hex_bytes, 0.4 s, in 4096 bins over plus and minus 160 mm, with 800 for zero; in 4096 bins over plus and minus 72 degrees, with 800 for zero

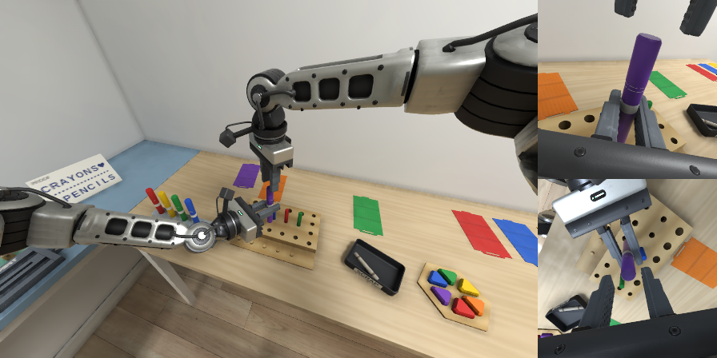R 3 292 335, 1 100 0, -48 0 88, 32. L 10 385 341, 78 16 60, 61 -1 -79, 17. Base. Head 5 40. Camera 514, 0 65 76, 100 0 0

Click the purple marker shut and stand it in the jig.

7FA8097B27F880D800B4678562F4D99638027C6FFF800800800800800
